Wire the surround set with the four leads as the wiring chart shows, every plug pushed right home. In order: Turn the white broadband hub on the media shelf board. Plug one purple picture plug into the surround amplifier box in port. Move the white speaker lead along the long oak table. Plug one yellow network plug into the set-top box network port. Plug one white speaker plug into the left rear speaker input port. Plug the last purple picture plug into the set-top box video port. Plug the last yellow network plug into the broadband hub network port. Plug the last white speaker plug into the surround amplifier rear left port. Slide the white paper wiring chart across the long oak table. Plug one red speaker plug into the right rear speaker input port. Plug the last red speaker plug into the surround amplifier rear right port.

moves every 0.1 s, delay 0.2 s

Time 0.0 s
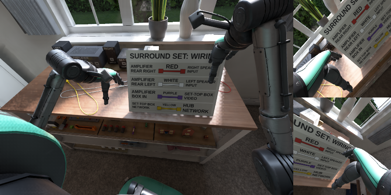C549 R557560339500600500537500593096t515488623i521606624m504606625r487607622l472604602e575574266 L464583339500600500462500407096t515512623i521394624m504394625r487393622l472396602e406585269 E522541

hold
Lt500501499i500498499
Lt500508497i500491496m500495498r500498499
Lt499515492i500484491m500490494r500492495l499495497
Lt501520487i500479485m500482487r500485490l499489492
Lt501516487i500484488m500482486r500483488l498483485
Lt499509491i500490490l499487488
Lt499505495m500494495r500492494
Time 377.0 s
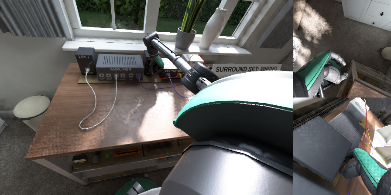C546 R526605417474596498594526521006t514539623i523560625m507560625r490543558l479541553e556555339 L378565248518574565531433568022t515472625i524435626m506435626r490460566l479461559e402542159 E454540

R498500507501500500500
R498500507
R499500507
R499500507
R499500507
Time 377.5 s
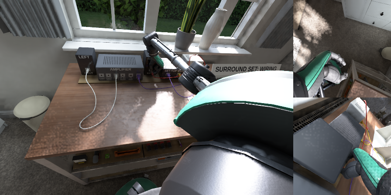C546 R525605419474596498594526521006t513538623i523559625m507559625r490543557l478541551e554555340 L377565248518574565531433568022t515472625i524435626m506435626r490460566l479461559e402542160 E454540

hold
R499501504t508536480r500501499
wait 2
R499501503t504519492i499491497m499490496
R500501501t499500500i500499500m500499500
R501501500t499499500i500501500m500501500
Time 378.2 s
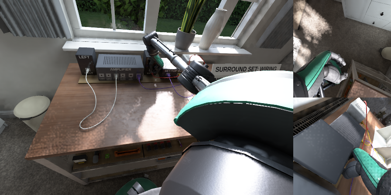C546 R525605420474596498594526521006t514538623i523559625m507559625r490543556l478541551e553555340 L377565248518574565531433568022t515472625i524435626m506435626r490460566l479461559e402542160 E454540

R501500498t499499500i500501500m500502500
R500501497502500500500t500500499i500502500m500502500
R500502496503500501500t500499500i500503500m500503500
R500502496504500501500t500495500i500505500m500504500r500500503l500499503
R501501496504500501500t501494501m500503500r500498506
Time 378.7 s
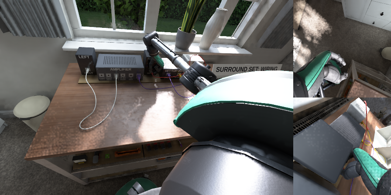C546 R525605419474596500594526522012t514535623i523562625m507562626r490543556l478541551e557556338 L378565248518574564531433568022t515472625i524435626m506435626r490460566l479461559e402542159 E454540

R500501496504500501500i500501500m499501500r500496505l501498504
R499501496503500501500i500499500r500498505l501499504
Rt501500500r500501503
Rr500501503l500500503
Rr500500502
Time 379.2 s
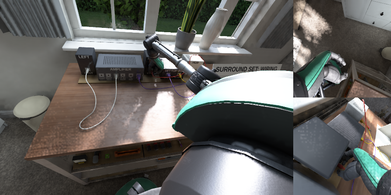C546 R525606417472596506594526523021t515529624i523565625m506565626r490540562l478539556e562557337 L378565248518574564531433568022t515472625i524435626m506435626r490460566l479461559e402542159 E454540

hold
Rt500503500i500497500m500497500r500499501l501500501
Rt500504499i500498499m500497499
Rt501514496i499493498m500493497r500500498l500500499
Rt500502500i500499500m500498500r499500500l500500501
Rt501509498i500495499m500495499r500500499l500500499
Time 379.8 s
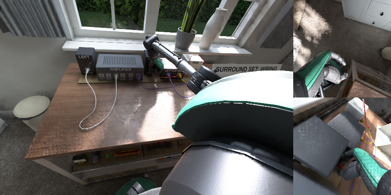C546 R525606417472596506594526523016t515531624i523563625m506562625r490540566l479539559e562557337 L378565248518574564531433568022t515472625i524435626m506435626r490460566l479461559e402542159 E454540

Rt502517494i499490497m500492497r500500497l501500497
Rt502522491i498488496m499490495l501500497
R501500500t503529485i497483493m499486492r500500497l501501497
Rt504530484i497482492r500500497l500500498
Rt504530484i497481492m500487493l500500498
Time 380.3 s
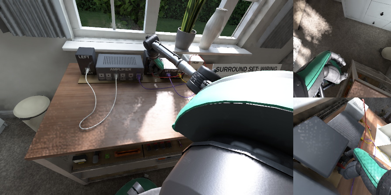C546 R525606417472596506594526523007t516537623i523561625m506558624r490540562l479539556e562557337 L378565248518574564531433568022t515472625i524435626m506435626r490460566l479461559e402542159 E454540

Rt504532484i497480492m499485493r500501497l500500498
Rl500501498
Rt504533482m500484492r500501498l500501498
Rt505534482i497479492m502484492r500501498
hold
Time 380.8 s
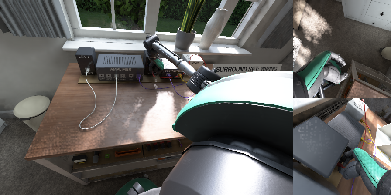C546 R525606417472596506594526523005t515538623i523560625m503556624r490541558l479540553e562557337 L378565248518574564531433568022t515472625i524435626m506435626r490460566l479461559e402542159 E454540

Rr500501499l500501499
R500500502t503536481i497479491m497483491
R500500503
R499500505
R499500507
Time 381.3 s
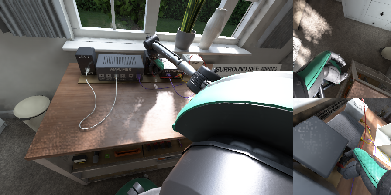C546 R525606417472596506594526523005t517537623i522560625m508556624r490542557l478541551e562557337 L378565248518574565531433568022t515472625i524435626m506435626r490460566l479461559e402542159 E454540

R498500507
R498499507
R498499508
R498499508
R499499507
